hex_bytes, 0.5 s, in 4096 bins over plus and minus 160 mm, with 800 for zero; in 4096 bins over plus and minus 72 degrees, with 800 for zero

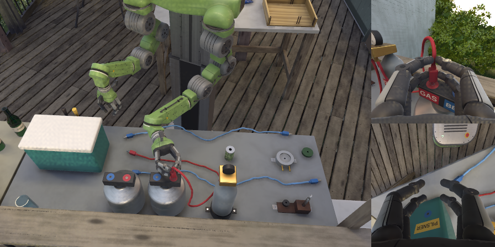R -392 1086 965, 0 100 0, 90 0 -44, 30, tips 18 -23 147, 18 22 147, -18 22 147, -18 -22 147. L -60 957 537, 37 -1 -93, -93 -1 -37, 1, tips 18 11 145, 18 -6 143, -18 -14 145, -18 16 145. Base. Camera 2033, -1 78 62, 100 1 0

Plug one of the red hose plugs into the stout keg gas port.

8027FB800800800800C2F80080080080080080080080080080080080075F8038067FF8037FDFFF800800800800800800800800800800800800800800800
